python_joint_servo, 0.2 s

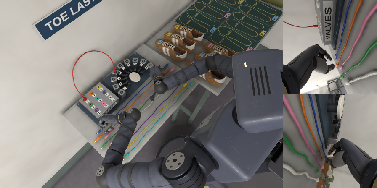R joints 47 23 -86 92 -6 -104 47, 527 -188 41, 6 -78 -62, 100 8 0, 4, tips 15 33 124, 15 61 125, 6 43 74, -10 41 65, -21 39 60. L joints 41 39 -80 102 -6 -105 49, 488 308 43, -6 79 -61, -100 -8 0, 5, tips 15 -33 124, 15 -61 125, 7 -44 74, -10 -40 66, -21 -39 60. Torso joints 774. Base. Camera 110 329 1056, 35 -29 -89, -69 -73 -3
right.servo_j([0.825, 0.397, -1.495, 1.601, -0.098, -1.817, 0.815])
right.gripper.move(0.004)
right.move_thumb(0.015, 0.033, 0.124)
right.move_index(0.015, 0.061, 0.125)
right.move_middle(0.006, 0.043, 0.074)
right.move_ring(-0.010, 0.041, 0.065)
right.move_little(-0.021, 0.039, 0.060)
left.servo_j([0.719, 0.679, -1.389, 1.773, -0.111, -1.826, 0.851])
left.gripper.move(0.005)
left.move_thumb(0.015, -0.033, 0.124)
left.move_index(0.015, -0.061, 0.125)
left.move_middle(0.007, -0.044, 0.074)
left.move_ring(-0.010, -0.040, 0.066)
left.move_little(-0.021, -0.039, 0.060)
torso.move(0.774)
base.move(0.000, 0.000, 0.000)

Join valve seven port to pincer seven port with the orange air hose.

right.gripper.move(0.005)
right.move_thumb(0.015, 0.032, 0.124)
right.move_ring(-0.010, 0.041, 0.066)
left.servo_j([0.719, 0.680, -1.387, 1.775, -0.110, -1.825, 0.852])
left.move_index(0.016, -0.062, 0.125)
left.move_middle(0.006, -0.044, 0.075)
left.move_ring(-0.010, -0.040, 0.065)
